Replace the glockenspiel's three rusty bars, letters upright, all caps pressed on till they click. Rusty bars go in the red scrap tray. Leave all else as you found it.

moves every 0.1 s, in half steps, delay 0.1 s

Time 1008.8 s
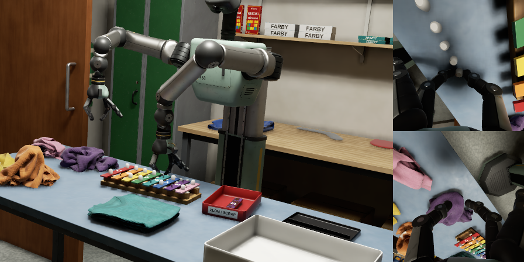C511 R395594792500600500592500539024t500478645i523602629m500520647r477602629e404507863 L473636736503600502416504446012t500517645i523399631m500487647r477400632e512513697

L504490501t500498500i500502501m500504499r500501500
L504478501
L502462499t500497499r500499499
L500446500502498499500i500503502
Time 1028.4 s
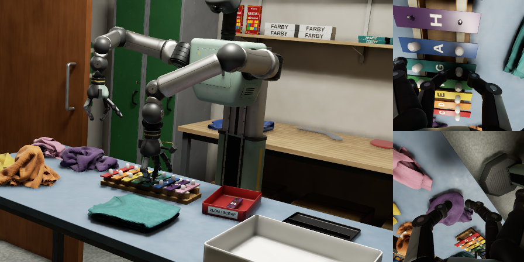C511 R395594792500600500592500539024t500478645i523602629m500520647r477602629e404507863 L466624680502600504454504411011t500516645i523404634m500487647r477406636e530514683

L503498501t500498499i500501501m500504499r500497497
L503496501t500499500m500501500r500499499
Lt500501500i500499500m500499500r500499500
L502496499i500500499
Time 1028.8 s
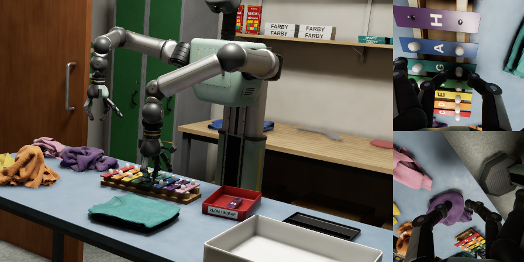C511 R395594792500600500592500539024t500478645i523602629m500520647r477602629e404507863 L466623680502600504454504411012t500516645i523405635m500487647r477407637e530514683

Lt500501500m500499500
Lt500502500m500499500r500499500
Lt500503500m500497500r500499500
Lt500505500i500497499m500494500r500497498
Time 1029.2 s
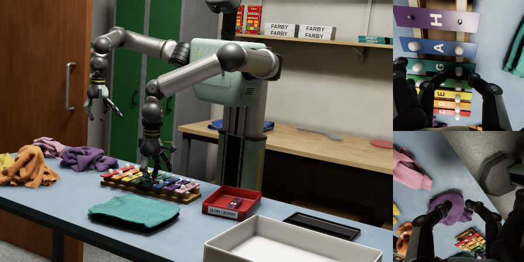C511 R395594792500600500592500539024t500478645i523602629m500520647r477602629e404507863 L466623680502600504454504411015t500518645i523405634m500485647r477405636e530513683

Lt500503500i500495497r500495496
Li500495497r500494495
L503498501t500501500i500496497r500495495
L503484501
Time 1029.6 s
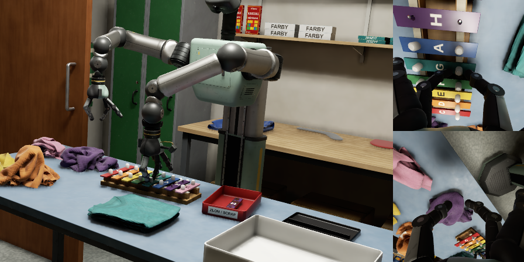C511 R395594792500600500592500539024t500478645i523602629m500520647r477602629e404507863 L466623680502600504454504411023t500521645i523399630m500480647r477401632e530513683

L504466501r500496497
L513460513500504500500
L524464528500510500500
L544478555500518500500r500498498e525468494
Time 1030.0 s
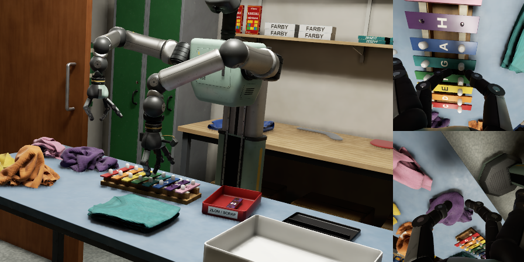C511 R395594792500600500592500539024t500478645i523602629m500520647r477602629e404507863 L468616683502600504451504413024t500522645i523398629m500480647r477398630e534508682

L562490578500526500500e536474488
L574496593502530499500e536482488
L577498596502530499500
L577498596500530500500
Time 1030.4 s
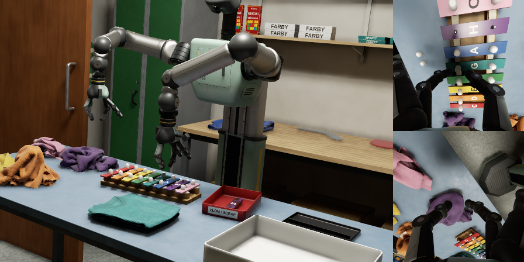C511 R395594792500600500592500539024t500478645i523602629m500520647r477602629e404507863 L481615699503600503436504424024t500522645i523398629m500480647r477397629e540504680

L577500596500532500500
L569520584502530499500
L555550570502526499500e481530500
L536564545502520499500e472540503
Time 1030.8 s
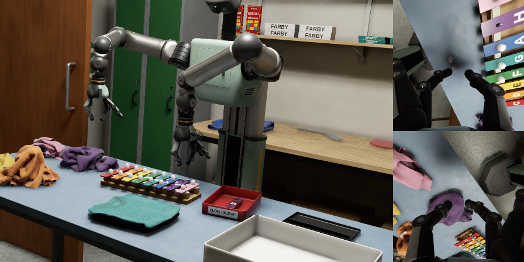C511 R395594792500600500592500539024t500478645i523602629m500520647r477602629e404508863 L497620720503600502419504442024t500522645i523398629m500480647r477397629e541506679

L517560518502512499500
L505538503
L504514499
hold
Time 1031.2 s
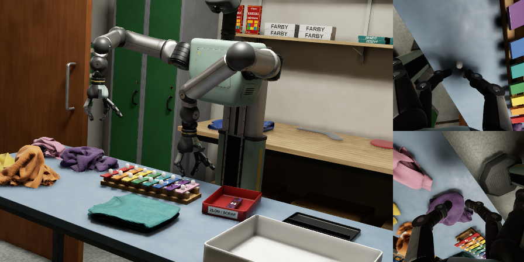C511 R395594792500600500592500539024t500478645i523602629m500520647r477602629e404507863 L499629722504600503416505446024t500522645i523398629m500480647r477397629e539512679

hold
L504510499e505524496
L505524496e508538493
L505526496e508534493
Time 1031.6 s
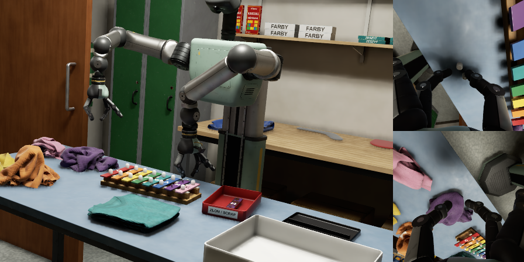C511 R395594792500600500592500539024t500478645i523602629m500520647r477602629e404507863 L499632721504600503416505446024t500522645i523398629m500480647r477397629e540516678

L504522499
L503518501
L503514501
hold
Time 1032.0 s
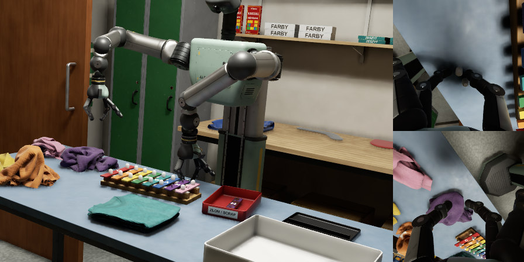C511 R395594792500600500592500539024t500478645i523602629m500520647r477602629e404507863 L499635721504600503416505446024t500522645i523398629m500480647r477397629e540519678

hold
Lt500499500m500503499
L504500501t500495500m500506499
hold
Lm500505500
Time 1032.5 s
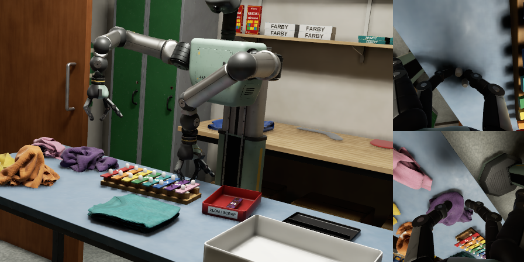C511 R395594792500600500592500539024t500478645i523602629m500520647r477602629e404507863 L499636721504600502416504446017t500519645i523398629m500484646r477397629e540520678

Lt500495500m500504500
Lt500496500m500504500
Lt500498500m500505500
Lt500499499m500503498r500502502
L504498501i500502502m500503498r500504504
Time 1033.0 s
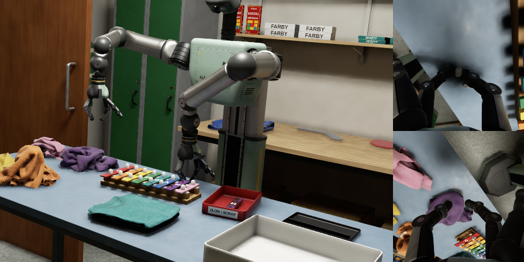C511 R395594792500600500592500539024t500478645i523602629m500520647r477602629e404507863 L499636721504600502416504446012t500516645i523398629m500486647r477397629e540520678

L503488501i500503502r500505504
L502474499i500503503m500502499r500503502
L502458499
L501444497500496500500i500504503
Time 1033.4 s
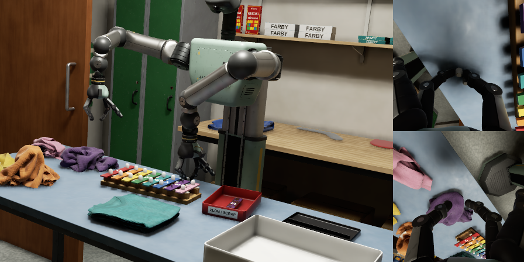C511 R395594792500600500592500539024t500478645i523602629m500520647r477602629e404507863 L500633721504600503416505446012t500516645i523401632m500487646r477403634e540518677

L500424487500488500500i500502502r500497497
L498416469500478500500
L492440431500466500500i500502501
L487474399500458500500i500499499e553484488
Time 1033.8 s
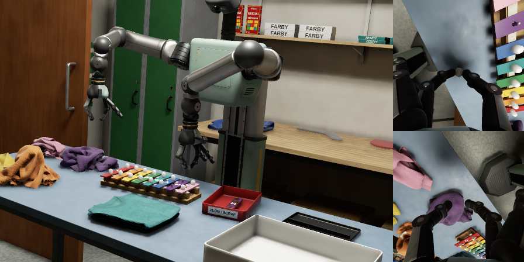C511 R395594792500600500592500539024t500478645i523602629m500520647r477602629e404507863 L499618718503600503421504439012t500516644i523402634m500487646r477406637e547509676

L488496384500454500500e542496492
L488502388500456500500i500501501
L491510417498466501500
L496518451498478501500
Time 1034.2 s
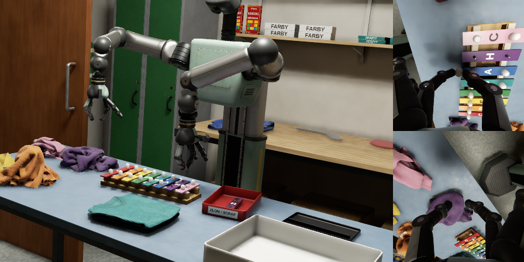C511 R395594792500600500592500539024t500478645i523602629m500520647r477602629e404508863 L495615692502600504448505415012t500516644i523403634m500487646r477406637e558508674

L499514479i500501500
hold
L501498502500500500500
hold
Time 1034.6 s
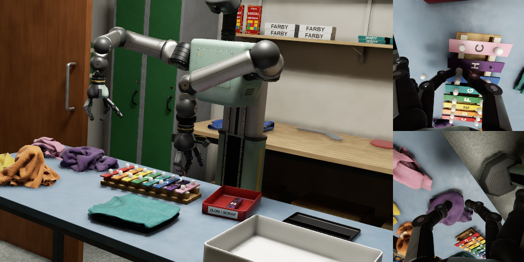C511 R395594792500600500592500539024t500478645i523602629m500520647r477602629e404508863 L495618688502600504454504412012t500516644i523405635m500487646r477406637e558509674

hold
L503510497
L505518496
L505520496
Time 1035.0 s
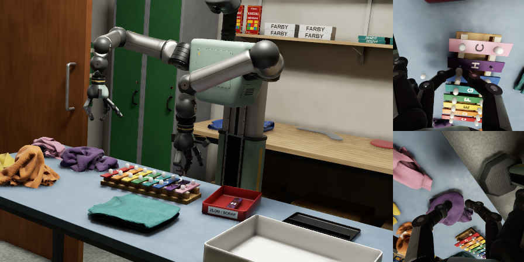C511 R395594792500600500592500539024t500478645i523602629m500520647r477602629e404508863 L495618688502600504454505411012t500516644i523405635m500487646r477406637e557510674

L502516499
L503514501
L503512501
L503508501
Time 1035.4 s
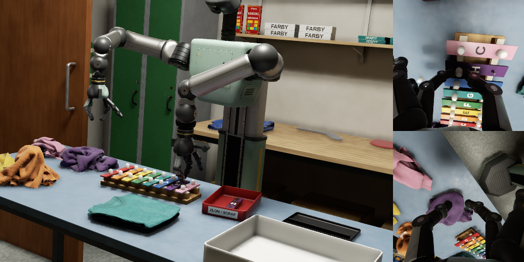C511 R395594792500600500592500539024t500478645i523602629m500520647r477602629e404508863 L495623687502600504454505412012t500516644i523405635m500487646r477406637e557512673

hold
hold
hold
Lt500499500m500501500r500497498
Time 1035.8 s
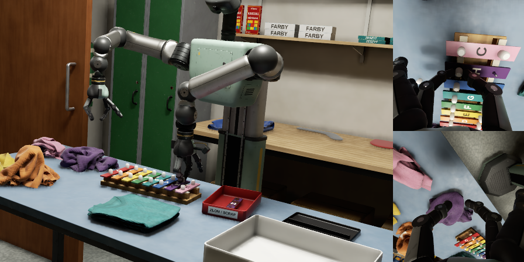C511 R395594792500600500592500539024t500478645i523602629m500520647r477602629e404508863 L495624687502600504454505412012t500516644i523405635m500487646r477406637e556513673

L502496499t500499500m500501500r500499500
Lt500501500m500499500
L503496501
L503496501t500502500m500499500r500501501
Lt500502500m500498500r500503502
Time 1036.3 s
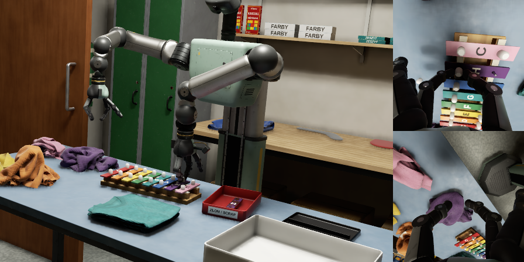C511 R395594792500600500592500539024t500478645i523602629m500520647r477602629e404508863 L495623687502600504454505412014t500517645i523405635m500486646r477406636e557512673

Lt500505500m500495500r500501501
Lt500505500i500496497m500493500r500495496
Lt500505500i500495496r500492493
Li500495496r500494495
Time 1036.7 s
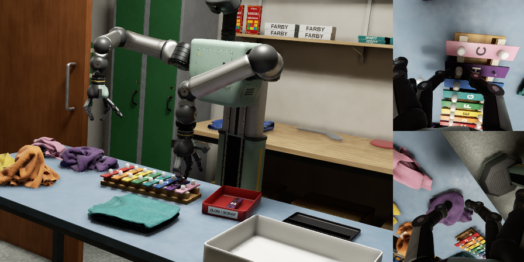C511 R395594792500600500592500539024t500478645i523602629m500520647r477602629e404508863 L495623687502600504454505412023t500521645i523403633m500481646r477405636e557512673

L503496501i500496497r500494494
L503480501i500497498m500499500r500493494
L503464503
L502462518500506500500r500496496
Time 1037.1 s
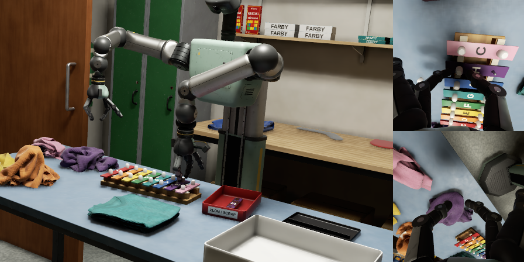C511 R395594792500600500592500539024t500478645i523602629m500520647r477602629e404508863 L495621687502600504454505412027t500524645i523398630m500478646r477402633e557512673

L499468540500516500500r500498498
L495480573498528501500e469482508
L492492602500536500500e449486513
L493498616500540500500e436494517
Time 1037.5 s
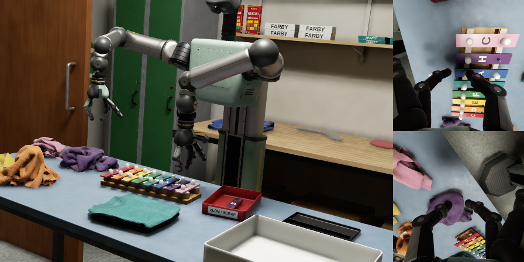C511 R395594792500600500592500539024t500478645i523602629m500520647r477602629e404507863 L494615699502600503441504419028t500524645i523398629m500478646r477398630e552506675

L494506614500540500500e427502522
L495532597500538500500
L497558573502532499500
L501564540502522499500
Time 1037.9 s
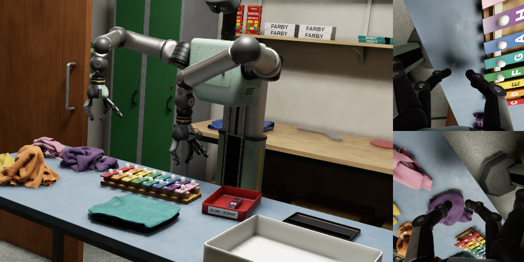C511 R395594792500600500592500539024t500478645i523602629m500520647r477602629e404507863 L493618720503600502422504437028t500524645i523398629m500478646r477398629e540508679

L502552512501512502500
L503530501
hold
L504498499
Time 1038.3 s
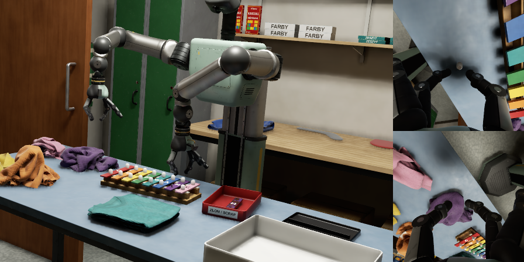C511 R395594792500600500592500539024t500478645i523602629m500520647r477602629e404507863 L492629725503600502416504446028t500524645i523398629m500478646r477398629e534516680

hold
L502502499t500499500m500501500
L502518499t500498499m500503499r500501501
L504532499i500502502r500503503
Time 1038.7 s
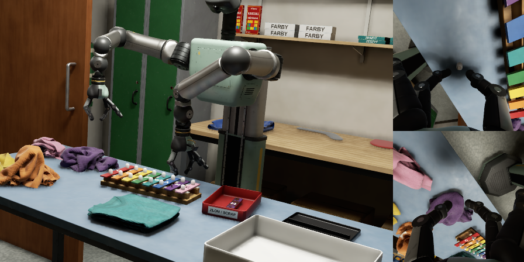C511 R395594792500600500592500539024t500478645i523602629m500520647r477602629e404507863 L492630725503600502416504446027t500524645i523398629m500478646r477398629e534517680

L504532501t500501500i500500499m500499500r500499500
L503522501500500500500t500499500i500501501m500502500r500501501
L503512501i500502501r500501501
R503498501 Li500501501r500502502
